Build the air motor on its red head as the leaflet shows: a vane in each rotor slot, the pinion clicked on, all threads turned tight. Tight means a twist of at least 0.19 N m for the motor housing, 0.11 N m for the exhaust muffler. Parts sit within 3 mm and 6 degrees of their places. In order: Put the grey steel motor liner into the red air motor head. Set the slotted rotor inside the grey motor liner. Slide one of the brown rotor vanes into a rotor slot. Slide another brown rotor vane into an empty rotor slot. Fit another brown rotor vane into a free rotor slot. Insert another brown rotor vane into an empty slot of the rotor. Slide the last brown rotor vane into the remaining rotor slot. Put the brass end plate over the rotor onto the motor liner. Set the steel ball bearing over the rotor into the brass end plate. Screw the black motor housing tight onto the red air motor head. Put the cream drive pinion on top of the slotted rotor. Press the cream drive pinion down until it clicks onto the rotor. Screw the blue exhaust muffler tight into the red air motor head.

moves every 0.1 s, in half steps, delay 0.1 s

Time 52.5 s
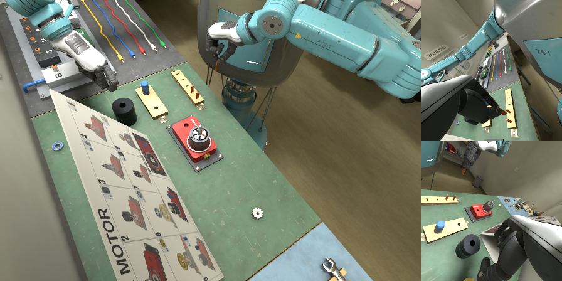C557 R437618367500600500583500444031t516515608i516579609m506543574e415586446 L515609386489599507588513455000t515461624i517448626m506456566e609576350

L547484393500464500500m500500497
L512496386500466497500
L477506384500466497500
L450520390499466499500e465500489
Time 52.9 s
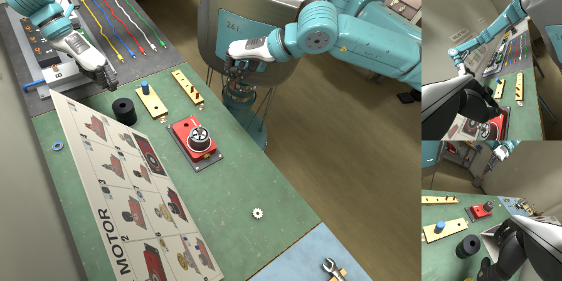C557 R437618367500600500583500444031t516515608i516579609m506543574e415586446 L520607365488599505596512476000t515461624i517448626m506456563e619577353

L434528400499466501500e445498486
L427538412499466501500
L429548426497468500500
L447550451497474500500
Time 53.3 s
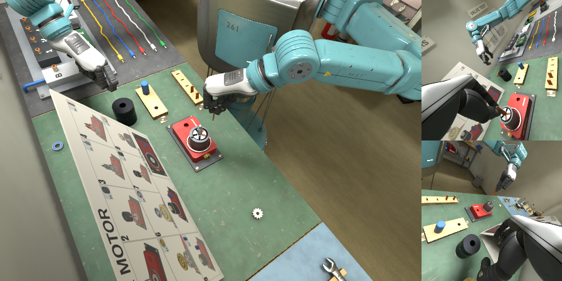C557 R437618367500600500583500444031t516515608i516579609m506543574e415586446 L507614345488599502599512501000t515461624i517448626m506456563e609577350

L468544475499482501500
L486526491499490501500
L496510498
hold
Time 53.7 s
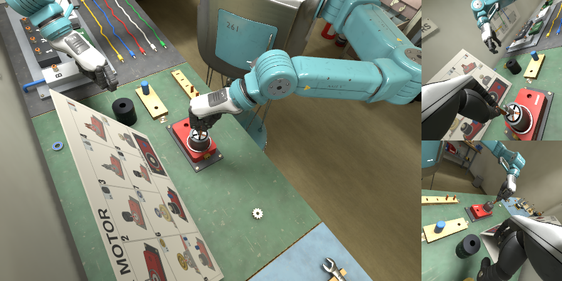C557 R437618366500600500583500444031t516515608i516579609m506543574e415586446 L501621339487599500598512513000t515461624i517448626m506456563e602580349

hold
hold
L499502501
L499506501499502499500
L497510503499504496500
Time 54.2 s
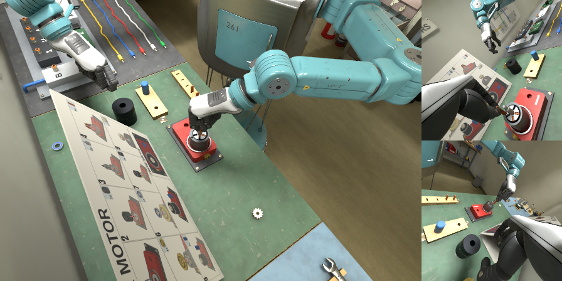C557 R437618367500600500583500444031t516515608i516579609m506543574e415586446 L501621340487599500598513512000t515461624i517448626m506456563e602580349

L497510503499504496500
L497508503
L499508501499500499500
L500510500
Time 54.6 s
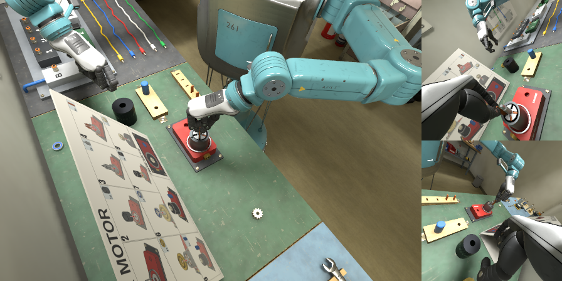C557 R437618367500600500583500444031t516515608i516579609m506543574e415586446 L500623340490599499599510510000t515461624i517448626m506456563e601581349

L500512500
L500512500
L500510500
L500512500t502490497i501509497m500499500
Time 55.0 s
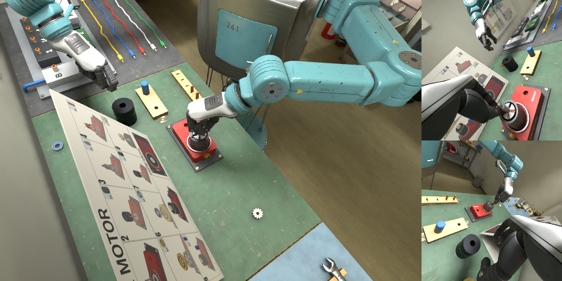C557 R437618367500600500583500444031t516515608i516579609m506543574e415586446 L500626340490599499599510510000t515461624i517448626m506456563e601582349

L500512500e503500500
L500512500e503498500
L500510500
L500512500
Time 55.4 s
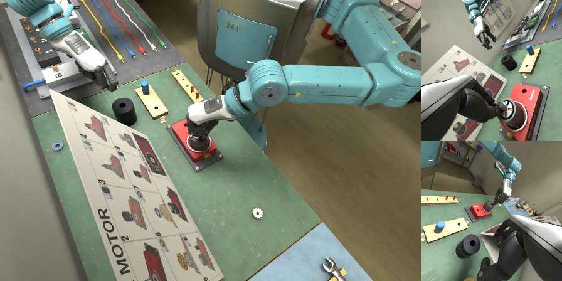C557 R437618367500600500583500444031t516515608i516579609m506543574e415586446 L500628340490599499599510510000t515460624i516447626m506455563e601582349

L500512500
L500508500
hold
hold
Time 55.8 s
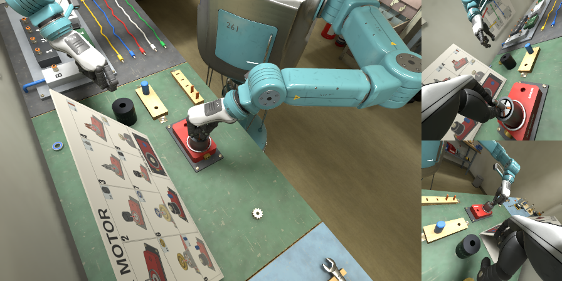C557 R437618367500600500583500444031t516515608i516579609m506543574e415586446 L500630340490599499599510510000t515461624i516448626m506455563e601583349

Lt502492497i502508497
L500500500500502500500t501497499i501503499
L500498500500504500500t500501500i500499500
L500496500t500501500i499499500
L500484500500500500500t500502500i499499500
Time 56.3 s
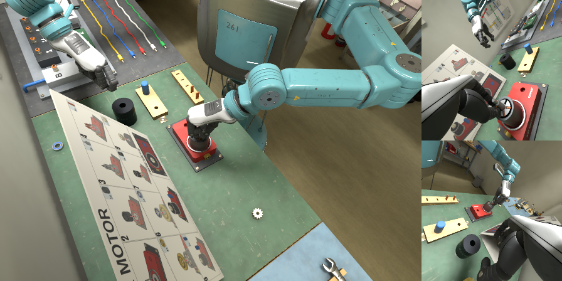C557 R437618367500600500583500444031t516515608i516579609m506543574e415586446 L500630340490599499599510508000t515462624i517446626m506455563e601583349

L500466503t500502500i499498500
L497448517500508500500t500504500i499495500
L494438539500522500500t500506500i499492500m500499503
L490454573501536501500t500504500m500502507
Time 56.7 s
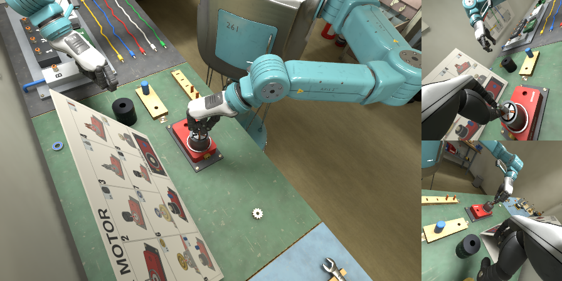C557 R437618367500600500583500444031t516515608i516579609m506543574e415586446 L500622343490599499599510504001t515465624i516443626m506455563e600579349

L485478603501546501500i500496500m500501504e480496500
L484498616501550501500m500501506e472504499
L483510618501552501500m500500505e463512499
L485524617503552500500m500500505
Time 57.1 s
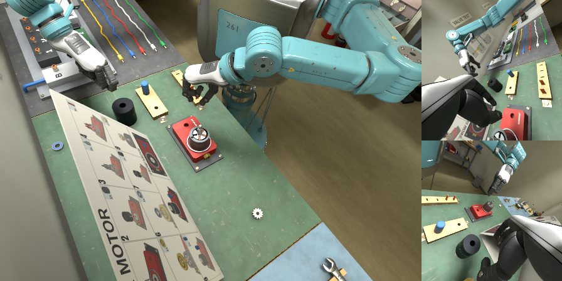C557 R437618367500600500583500444031t516515608i516579609m506543574e415586446 L497617361489599503596511476006t515468624i516438626m507456569e596579349

L484536613503552500500
L485552603503552500500
L487566590501550501500
L492572561501542501500
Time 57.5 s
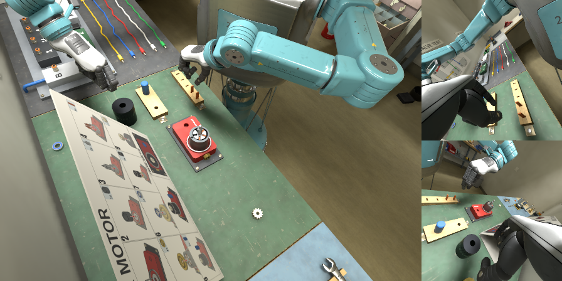C557 R437618367500600500583500444031t516515608i516579609m506543574e415586446 L494625386491599508580512441006t515468624i516438626m507456574e585586349

L495570532503532500500e469546511
L498558513501518499500
L500542503500506500500
L500524500
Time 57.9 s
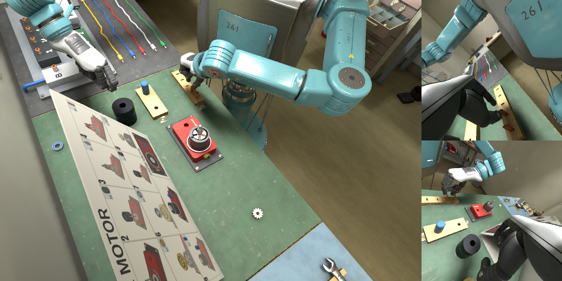C557 R437618366500600500583500444031t516515608i516579609m506543574e415586446 L493640395493599511563513423006t515468624i516438626m507456574e578597352

hold
hold
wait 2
Lt500495500i500506500
L501498499
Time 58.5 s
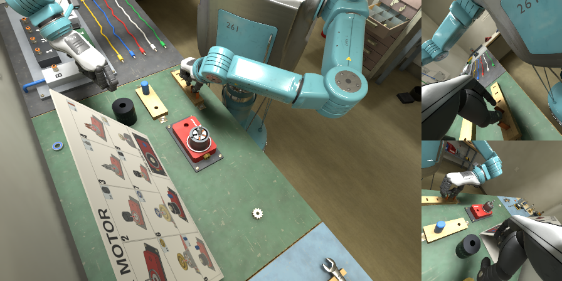C557 R437618367500600500583500444031t516515608i516579609m506543574e415586446 L493642395493599511563513423005t515467624i516439626m507456574e578598352

Lt500495500i501507500
Lt500495500i501507499
Lt500496500i501506499
L500498500t500495500
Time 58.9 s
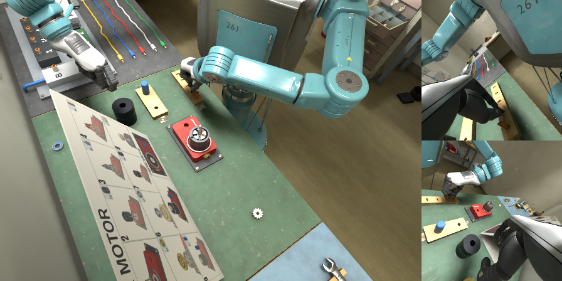C557 R437618367500600500583500444031t516515608i516579609m506543574e415586446 L493642395493599511563513423000t515462625i516446626m507456574e578598352

L500484500t500497499i500504499
L499466499t500493497i501508497m500500497
L490450490500504500500t501492496i502510496
L481440474500508500500t501491497m500500497
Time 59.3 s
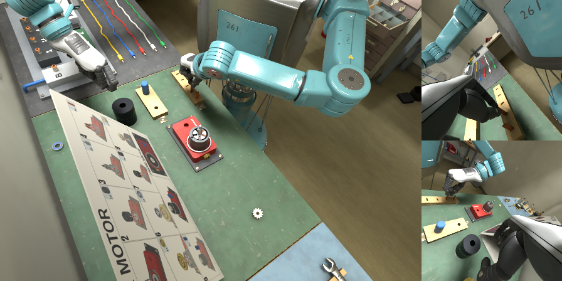C557 R437618367500600500583500444031t516515608i516579609m506543574e415586446 L493637394493599511563513423000t515461624i516448626m507456572e578596351

L463438444500510500500t501490497i502509497m500500497e462468509
L454442417500512500500m500500497e447468514
L458454396500514500500i501510497m500500497e443472519
L474468383500514500500e443476521
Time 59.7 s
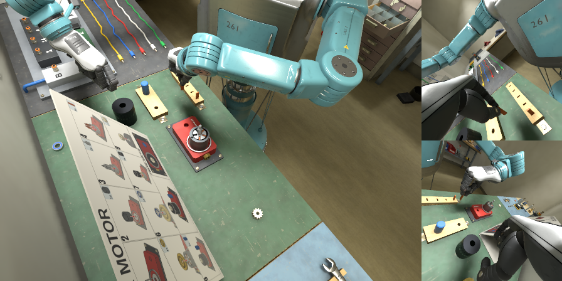C557 R437618367500600500583500444031t516515608i516579609m506543574e415586446 L484623377494599512555513417000t515461624i517448626m507456568e567589354

L501478380499514499500m500500497e454476522
L524484383499514499500e460472522
L546494392497512500500m500500497
L559500405497512500500
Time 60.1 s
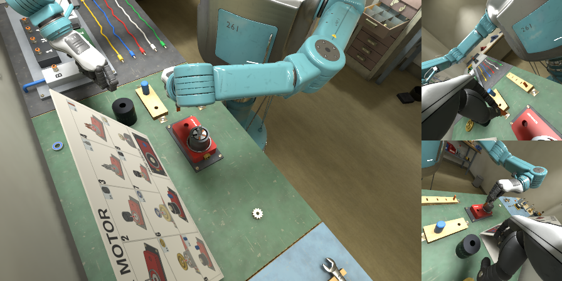C557 R437618367500600500583500444031t516515608i516579609m506543574e415586446 L486620356495599513547514413000t515461624i516448626m507456565e559584358

L554506429499510499500
L539510457499506499500m500499498
L522510479
hold
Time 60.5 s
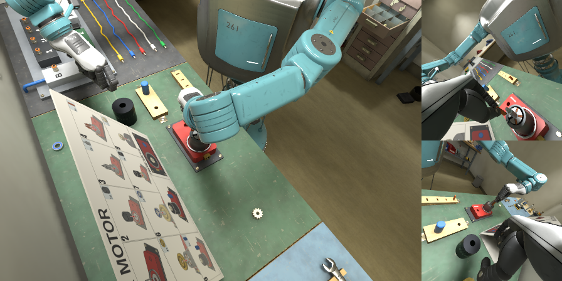C557 R437618367500600500583500444031t516515608i516579609m506543574e415586446 L496621343495599513541513410000t515461624i516448626m507455563e557582359

hold
hold
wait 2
L499502499500498500500
L501506499499494499500
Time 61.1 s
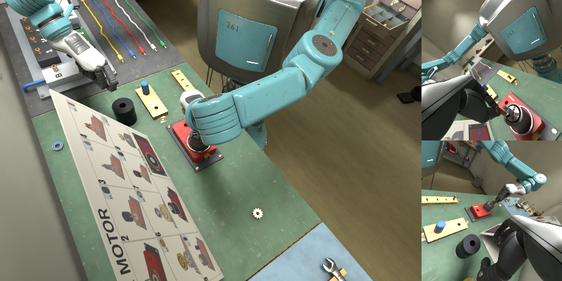C557 R437618367500600500583500444031t516515608i516579609m506543574e415586446 L497621342496599512542513410000t515461624i516448626m507455562e557583359

L501510499500490497500
L500510500500492497500
L500510500
L500510500
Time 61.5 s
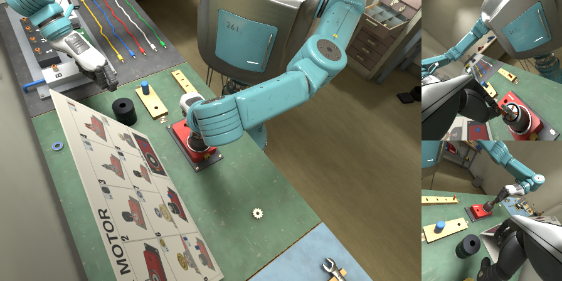C557 R437618366500600500583500444031t516515608i516579609m506543574e415586446 L497623342497599512547512412000t515461624i516448626m507455562e560584357

L500512500
L500512500
L500512500
L500512500
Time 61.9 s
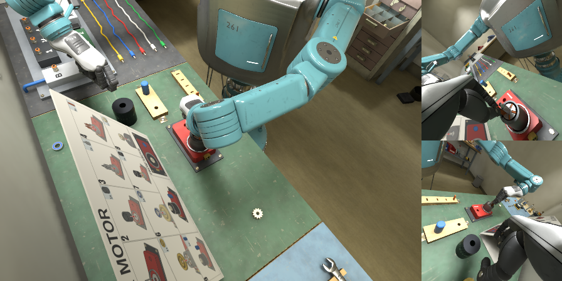C557 R437618367500600500583500444031t516515608i516579609m506543574e415586446 L497626342497599512547512412000t515461624i516448626m507455562e560586357

L500512500
L500510500
L500510500
L500512500
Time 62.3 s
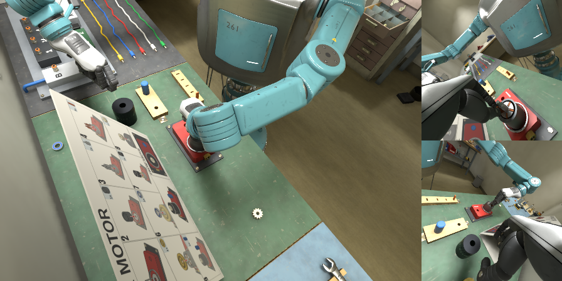C557 R437618367500600500583500444031t516515608i516579609m506543574e415586446 L497628342497599512547512412000t515461624i516448626m507455562e560587357

L500512500
L500508500
L500504500
hold
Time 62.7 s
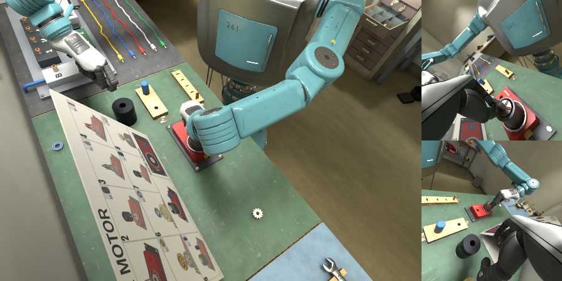C557 R437618367500600500583500444031t516515608i516579609m506543574e415586446 L497630342497599512547512412000t515461624i516448626m507455562e561588357

hold
Lt502491497i501509497
Lt501496499i501504499
L500498500499502501500t500501500i500500499
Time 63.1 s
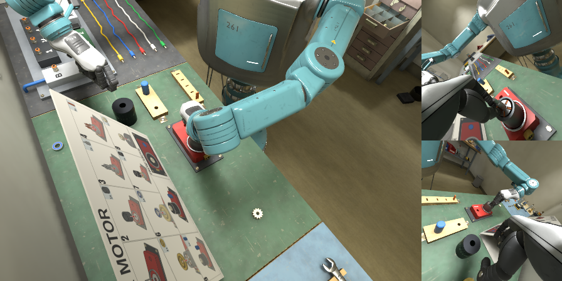C557 R437618367500600500583500444031t516515608i516579609m506543574e415586446 L497630342497599512547512412000t515461624i516448626m507455562e561588357

Li500499500
L500496500500502500500t500501500i500498500
L499484501500500500500t500501499i499496500
L493472507500496500500t500502499i499494500
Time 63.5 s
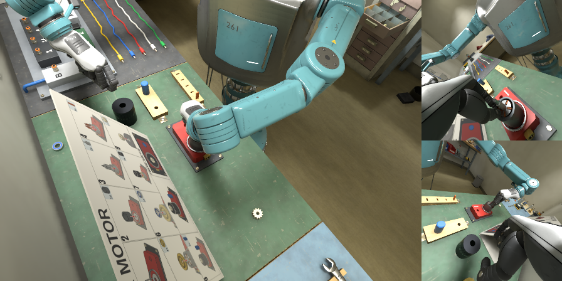C557 R437618367500600500583500444031t516515608i516579609m506543574e415586446 L497630342497599511546511412000t515464625i517449626m507455562e560588357

L474472531500492500500t500507499i498486499m500501505
L454482558500490500500t500507500i498484499m500502507e507494496
L447496584501490501500i499492499
L454508599501490501500i500499500m500500502
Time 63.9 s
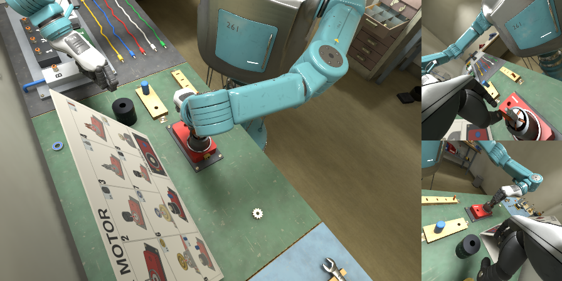C557 R437618366500600500583500444031t516515608i516579609m506543574e415586446 L491625349496599511550511414008t515471624i515439625m507456567e562586356

L479520608501488501500t500498500m500500502
L508528612501488501500t500497500e556526480
L536534607501488501500t500497500m500500502e570524477
L552540594501488501500m500500502e573524480
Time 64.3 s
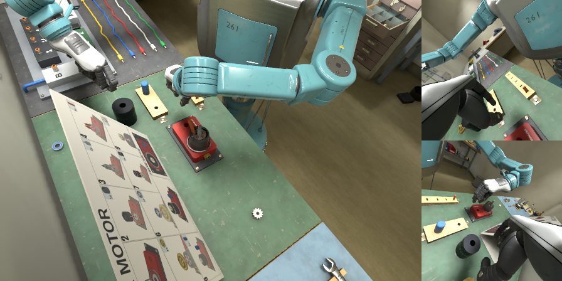C557 R437618366500600500583500444031t516515608i516579609m506543574e415586446 L486628371495599510557511418008t515470624i515438625m507457570e569591354

L554546570501490501500m500500502e564526486
L544546546501494501500m499500502e548524492
L525542523501496501500m499500502
L508536509m500499502
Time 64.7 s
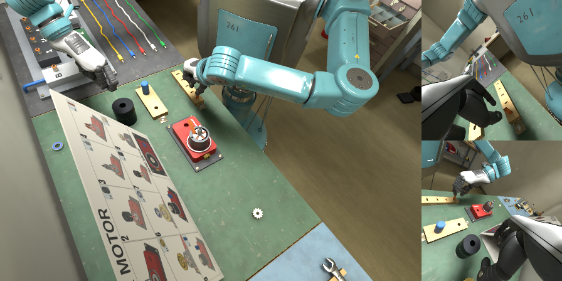C557 R437618367500600500583500444031t516515608i516579609m506543574e415586446 L496637387493599510562512423007t515469624i515438625m507457572e582595350

L500522500
hold
hold
L500500500
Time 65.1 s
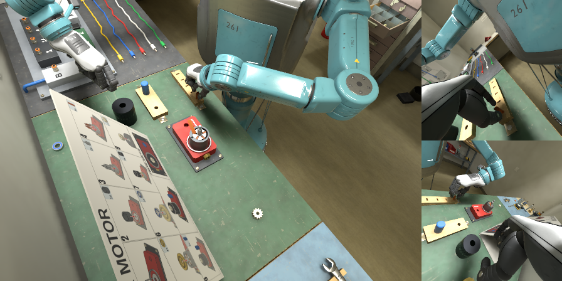C557 R437618367500600500583500444031t516515608i516579609m506543574e415586446 L497642388493599510563512423007t515469624i516438625m507456574e584598351

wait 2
Lt500495500i500504500
hold
Lt500495500i500505500
Lt500495500i500505500
Lt500496500i501505500
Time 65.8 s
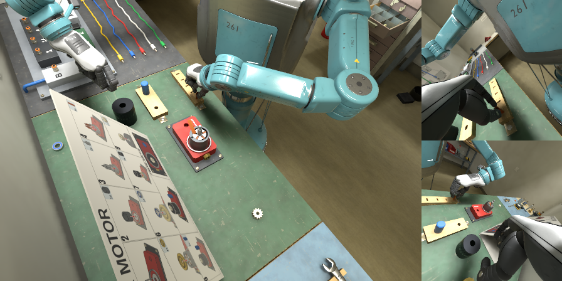C557 R437618367500600500583500444031t516515608i516579609m506543574e415586446 L497642388493599510563512423000t515464624i516442625m507456574e584598351

Lt500496500i501505500
Lt500495500i501505500
Lt500497499i500504499
Lt501494497i501507496m500500497
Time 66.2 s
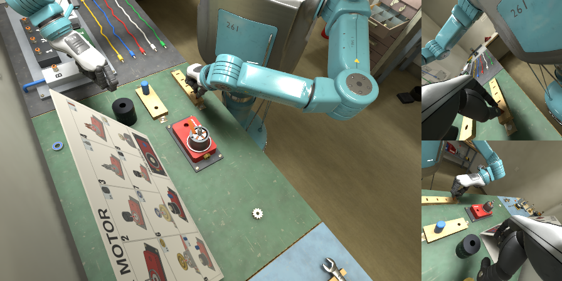C557 R437618367500600500583500444031t516515608i516579609m506543574e415586446 L497642388493599510563512423000t515460625i516446626m507456574e584598351

Lt501491496i501508496
L500494500m500500497
L500482500t501489497i501509497m500500497
L501468499500492500500m500500497
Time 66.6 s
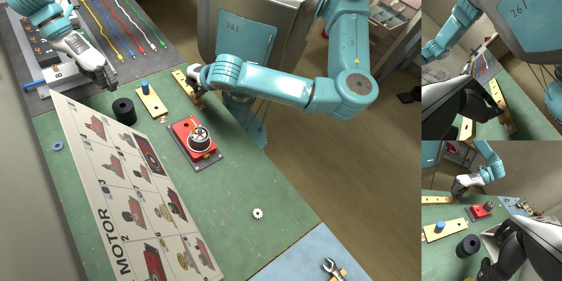C557 R437618366500600500583500444031t516515608i516579609m506543574e415586446 L497641388493599510563512423000t515460624i516447625m507456571e583597351

L502456496500476500500
L500450486500460500500i502511496m500500497
L501448475500446500500e540446492
L502452459500440500500m500500497e544442494
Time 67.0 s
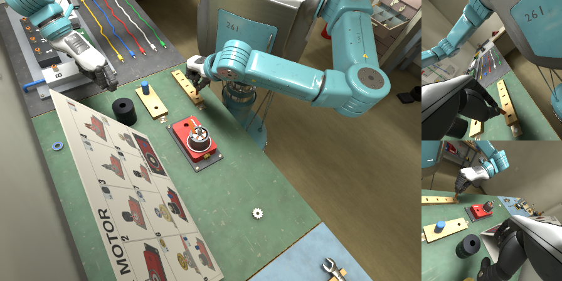C557 R437618367500600500583500444031t516515608i516579609m506543574e415586446 L497631386491599508578512438000t515459624i516446626m507456567e589589349

L502460451501438501500
L503470445501438501500m500500497
L503474439500438500500
L503480439500436500500
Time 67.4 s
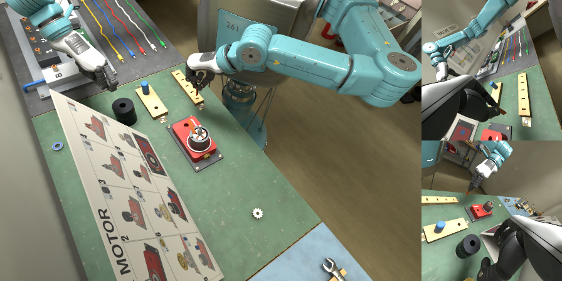C557 R437618366500600500583500444031t516515608i516579609m506543574e415586446 L498624376488599504596513474000t515459624i516447626m507456565e596582349

L501484438500436500500m500499499
L501488435500438500500
L501492435500438500500
L503496436500438500500e487486501
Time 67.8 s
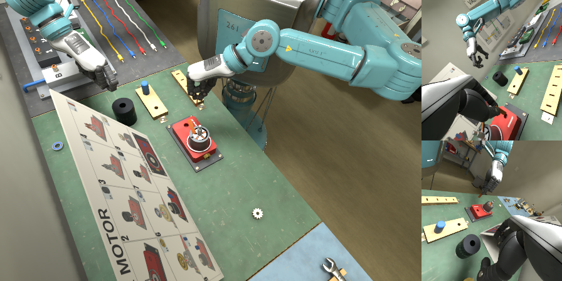C557 R437618367500600500583500444031t516515608i516579609m506543574e415586446 L498620361488599498596512525000t515459624i516447626m507455563e598577349

L501500438499440501500e482488501
L500504448499448501500
L501508463500462500500
L502508479500476500500
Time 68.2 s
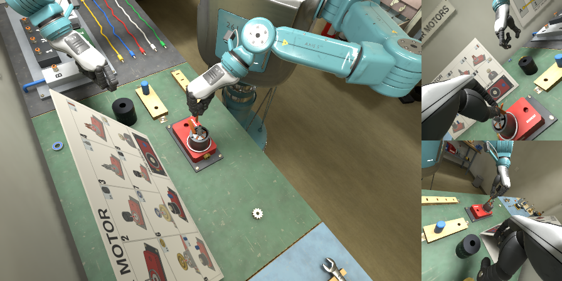C557 R437618367500600500583500444031t516515608i516579609m506543574e415586446 L499620348489599493578513561000t515459624i516447626m507455563e595576349

L500504492
hold
hold
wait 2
L501502501499516499500
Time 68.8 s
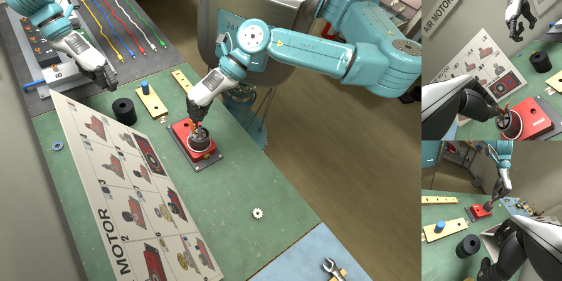C557 R437618367500600500583500444031t516515608i516579609m506543574e415586446 L499621347490599492574513567000t515459624i516447626m507455563e594576349

L504506502499544496500e531498501
L507510499500566494500e538492502
L507508496500562497500
L503508497500534500500t503491497
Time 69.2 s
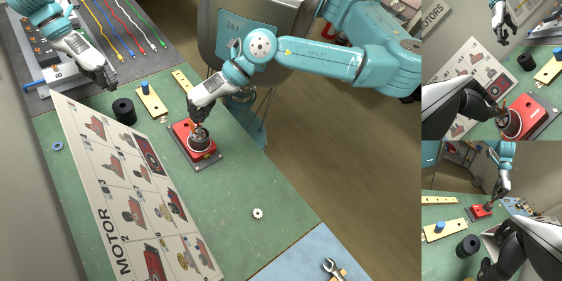C557 R437618367500600500583500444031t516515608i516579609m506543574e415586446 L500623347491599494590511543000t515459624i516447626m507455563e599575349

L500508500
L500510500
L500510500
L500512500500496500500
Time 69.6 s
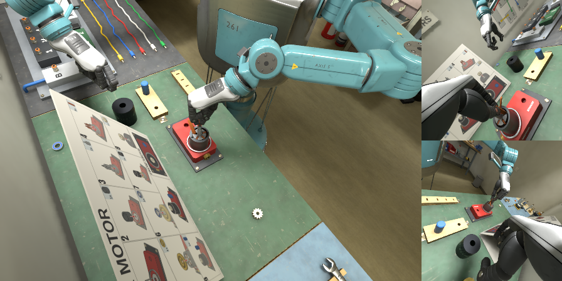C557 R437618367500600500583500444031t516515608i516579609m506543574e415586446 L500624347490599496595511529000t516460624i517447626m507455563e601577349

L499512501500490500500
L499512501500484500500
L497510500500482500500
L499512499500480500500
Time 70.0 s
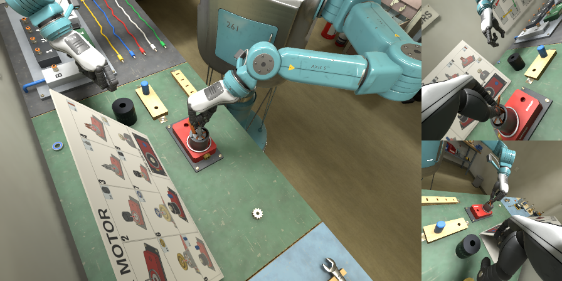C557 R437618367500600500583500444031t516515608i516579609m506543574e415586446 L500627347490599495593511536000t516460624i517447626m507455563e600578349

L497512500500480500500
L497512500500480500500
L497510500500482500500
hold
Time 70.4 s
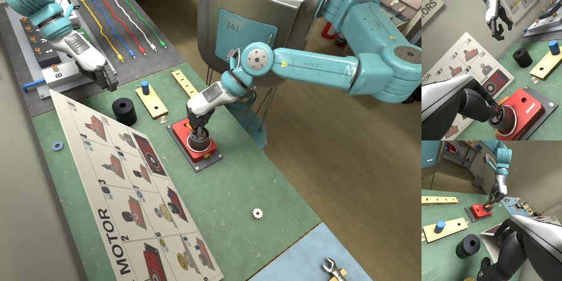C557 R437618367500600500583500444031t516515608i516579609m506543574e415586446 L499630346491599494586511550000t516460624i517447626m507455563e597580349

L500502500500496500500
Le500492500
hold
hold
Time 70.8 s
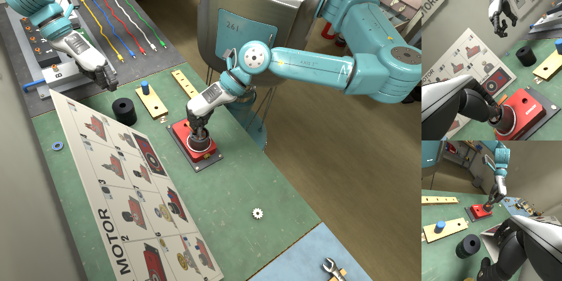C557 R437618367500600500583500444031t516515608i516579609m506543574e415586446 L499630346491599494584511553000t516460624i517447625m507455563e596579349

hold
Rt500498504i499503506
Rt502491512i499512514
Rt499482514i499524513
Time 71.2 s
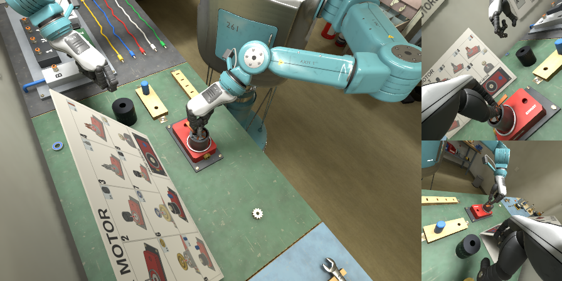C557 R437618367500600500583500444034t516513611i515582613m506543574e415586446 L499630346491599494584511553000t516460624i517447625m507455563e596579349

Rt498478510i501520508
Rt500483503i502508502
Rt500491500i501500501
Ri500501500
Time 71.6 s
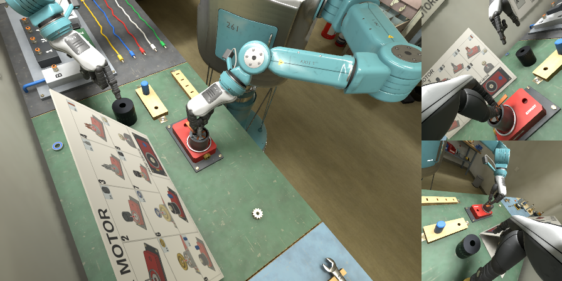C557 R437618367500600500583500444068t516490624i515604624m506543574e415586446 L499630346491599494584511553000t516460624i517447626m507455563e596579349

hold
hold
R507496502493490507500t500508501i500497501
R517494503487478512500t500513501i500492501 Lt501490497i501510497
